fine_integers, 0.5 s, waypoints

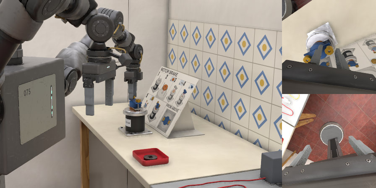R 342 -42 336, 0 0 -100, -6 -100 0, 110. L 149 856 169, 0 0 -100, 3 100 0, 36. Camera 785 -1153 621, -28 94 -21, 96 29 1
34152,-4231,33571,-31391,928,-21,11000,14891,85576,16924,531,31394,-35,3626

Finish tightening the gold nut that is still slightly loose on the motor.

34161,-4252,33571,-31392,929,-21,11000,14923,85525,16640,-1096,31388,-40,1126
